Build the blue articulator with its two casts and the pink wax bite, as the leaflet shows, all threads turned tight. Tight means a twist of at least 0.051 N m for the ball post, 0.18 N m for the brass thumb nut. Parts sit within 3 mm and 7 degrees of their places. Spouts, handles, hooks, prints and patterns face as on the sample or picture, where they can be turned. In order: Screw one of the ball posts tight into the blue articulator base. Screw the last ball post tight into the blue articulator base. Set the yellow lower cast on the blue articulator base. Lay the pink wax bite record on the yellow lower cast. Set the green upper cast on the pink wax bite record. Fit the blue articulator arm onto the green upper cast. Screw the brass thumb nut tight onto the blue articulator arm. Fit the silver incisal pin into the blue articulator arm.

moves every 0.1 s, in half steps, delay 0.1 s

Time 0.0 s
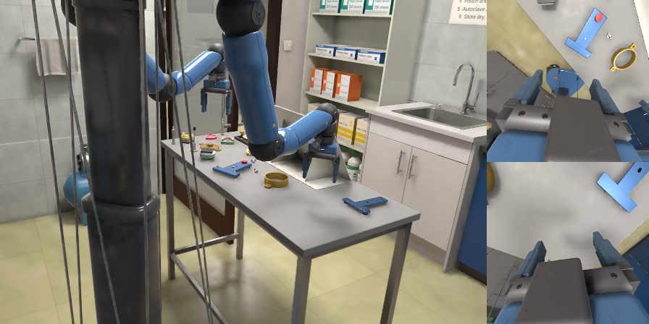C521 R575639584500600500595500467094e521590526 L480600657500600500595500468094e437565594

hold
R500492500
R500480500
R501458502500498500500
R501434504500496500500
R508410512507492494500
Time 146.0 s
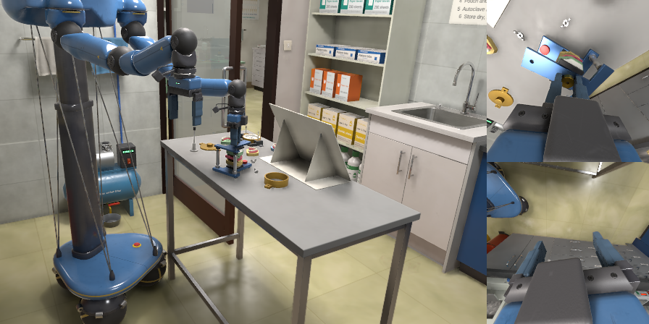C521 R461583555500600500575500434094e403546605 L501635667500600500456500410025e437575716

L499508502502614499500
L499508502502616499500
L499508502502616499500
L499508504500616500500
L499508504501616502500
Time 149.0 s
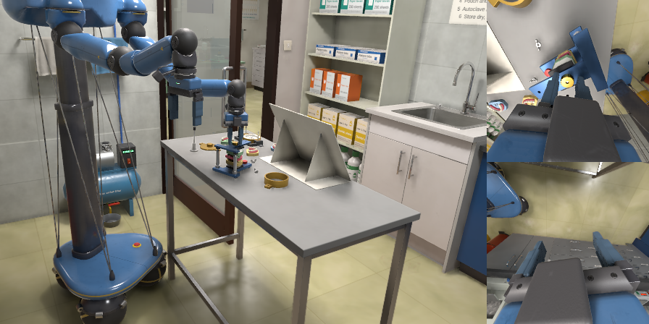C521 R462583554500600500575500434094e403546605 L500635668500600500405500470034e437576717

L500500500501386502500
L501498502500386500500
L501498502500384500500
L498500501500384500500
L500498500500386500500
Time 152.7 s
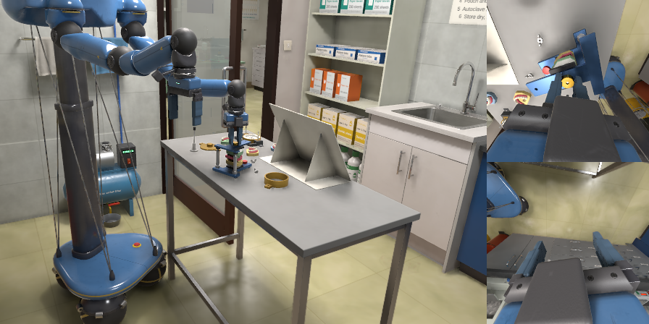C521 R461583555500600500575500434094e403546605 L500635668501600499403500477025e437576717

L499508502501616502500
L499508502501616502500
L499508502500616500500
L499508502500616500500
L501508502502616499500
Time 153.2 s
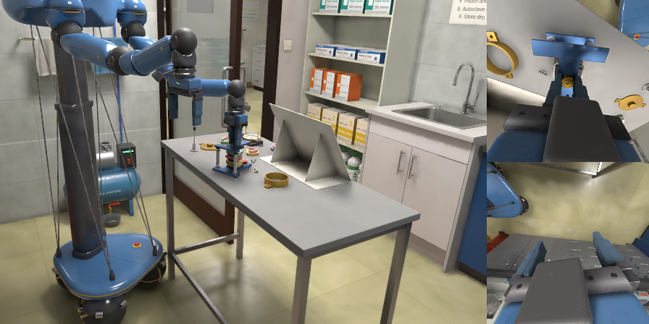C521 R461583555500600500575500434094e403546605 L500635668500600499436501577025e437576717

L501508502502616499500
L501506502500614500500
L501504502500602500500
L501500502500582500510
L501500502500548500509
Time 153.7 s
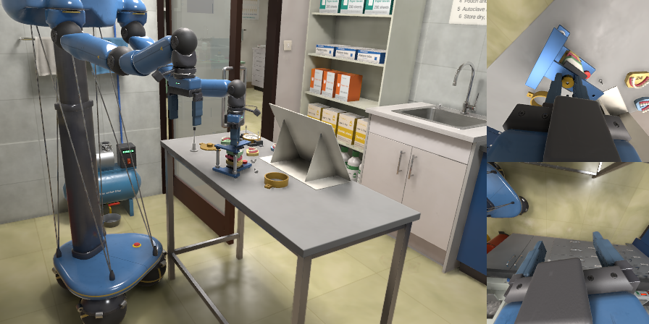C521 R462583555500600500575500434094e403546605 L500635668500600500533500595025e437576717

hold
hold
L498498501500494500500
L498498501500466500500
L500500500500436500500
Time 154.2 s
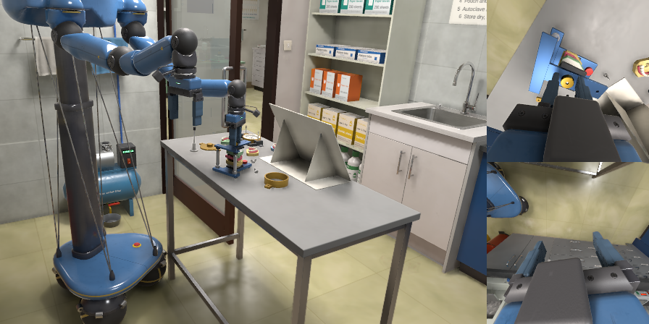C521 R462583554500600500575500434094e404546605 L500635668500600500544500590034e437576717

L500500500500412500500
L500498500500396500500
L498498501500392500500
L498500501500390500500
L500500500500390500500
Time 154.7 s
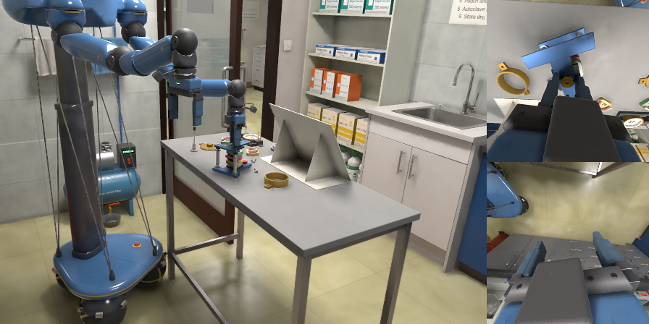C521 R462583554500600500575500434094e404546605 L500635668500600499452501588034e437577717

L500500500500390500500
L500498500500390500500
L498500501500390500500
L498500501500390500500
L498500501501390502500
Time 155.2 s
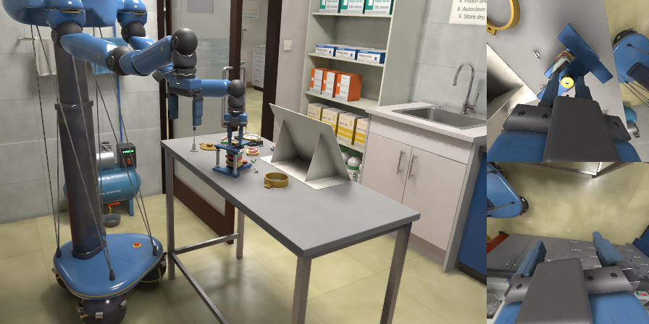C521 R462583554500600500575500434094e403546605 L500635668501600500400501501034e437577717

L500498500501390502500
L501498502500392500500
L501498502500404500500
L500498500500422500466
L500498500500454500500
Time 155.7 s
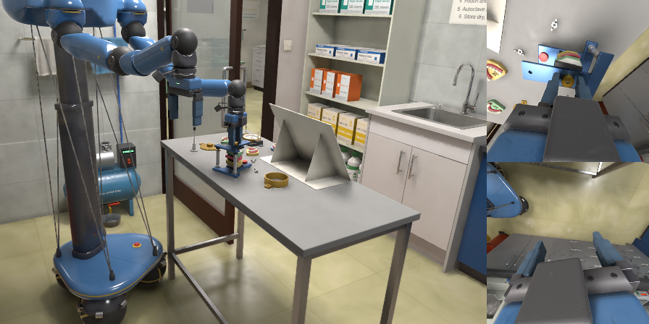C521 R462583554500600500575500434094e403546605 L500635668500600500444500417034e437576717

hold
hold
hold
hold
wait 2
L500504500500532500500
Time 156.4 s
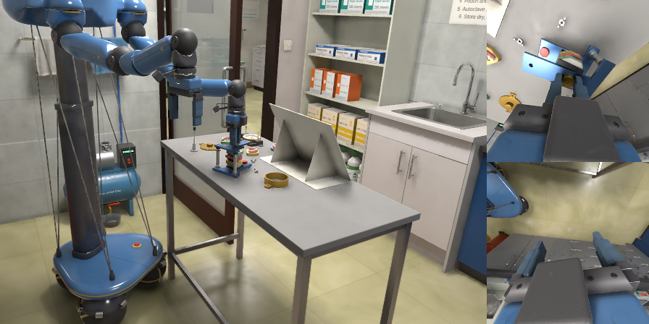C521 R462583554500600500575500434094e404546605 L500635668500600500455500411025e437576717

L500508500500566500500
L500508500500586500500
L500508500500600500500
L500510500500606500500
L498510501500608500500
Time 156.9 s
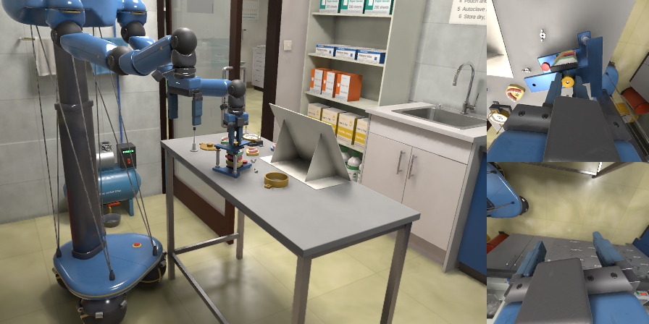C521 R461583555500600500575500434094e403546605 L500635668500600500407500463025e437575716

L498510501500608500500
L498510501500606500500
L498510501500594500500
L498510501500576500500
L498510501500546500500
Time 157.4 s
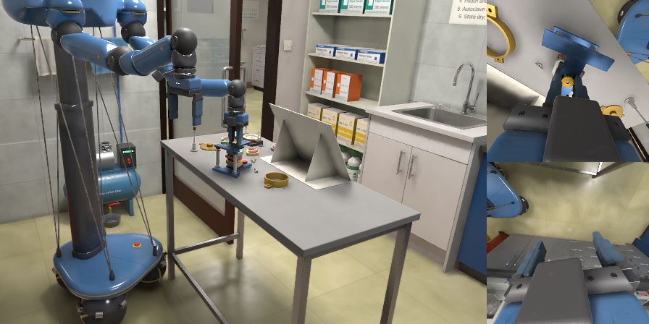C521 R461583555500600500575500434094e404546605 L500635668500600500415501553025e437576717

hold
hold
hold
L498508501501516502500
L498508501501530502500
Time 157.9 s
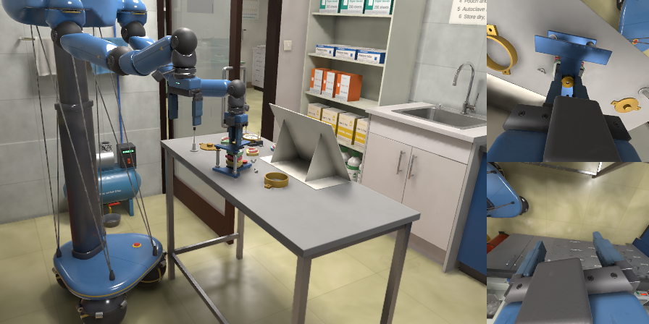C521 R461583555500600500575500434094e403546605 L500635668500600500424501565024e437576717

L499508502500522500500
hold
hold
L498508501500526500500
L498508501500550500500
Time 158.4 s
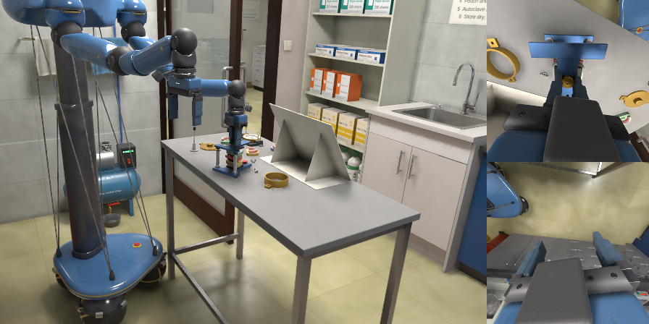C521 R461583554500600500575500434094e403546605 L500636668500600499436501576023e437576717

L499508502502536499500
L499508502500514500500
L499508502501506502500
hold
hold
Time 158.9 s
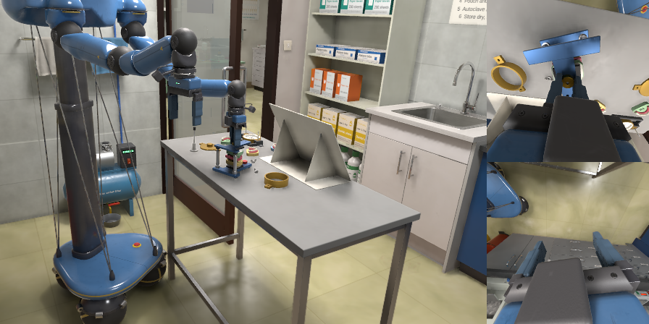C521 R461583554500600500575500434094e404546605 L500636668500600500452501588023e437576717

L500502500500502500500
L500500500500500500513
L500498500
hold
hold
hold
